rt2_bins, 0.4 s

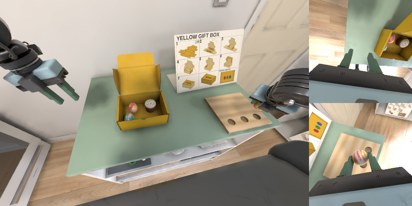R 386 -508 110, 29 -52 -80, -85 -52 3, 42. L 506 223 187, 1 -14 -99, -2 -99 14, 44. Base. Head -12 50. Camera 207 -16 452, 63 -13 -77, -21 -98 0

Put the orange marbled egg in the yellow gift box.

0 144 210 139 154 158 171 162 128 128 128 128 128 128 152 128 128 128 128 128
